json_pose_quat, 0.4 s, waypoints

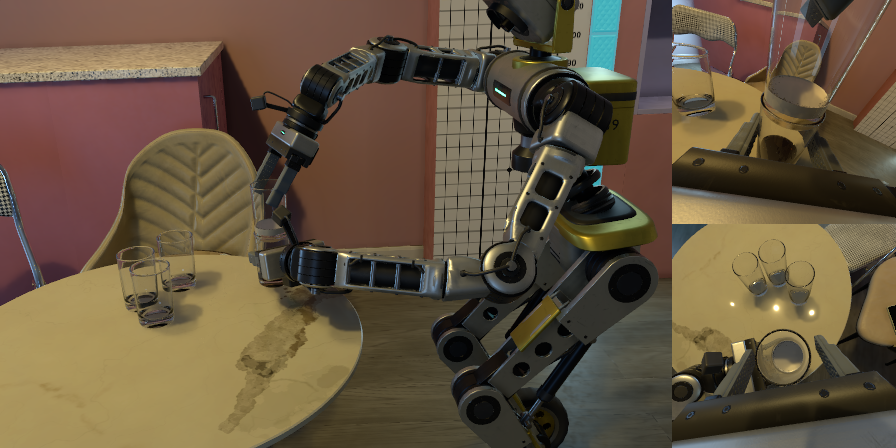R 571 166 905, 51 18 -84, 34 -94 0, 82. L 569 161 784, 40 -88 -25, -91 -41 0, 60. Camera 499 1330 1287, -4 -93 -36, -100 5 -3
{"right": {"position": [0.571, 0.166, 0.905], "rotation": [0.048, -0.946, -0.163, -0.277], "gripper": 0.082}, "left": {"position": [0.569, 0.161, 0.784], "rotation": [0.331, 0.665, -0.430, 0.513], "gripper": 0.060}}

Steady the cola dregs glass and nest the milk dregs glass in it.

{"right": {"position": [0.565, 0.164, 0.915]}, "left": {"position": [0.569, 0.162, 0.784], "rotation": [0.330, 0.665, -0.431, 0.513], "gripper": 0.052}}
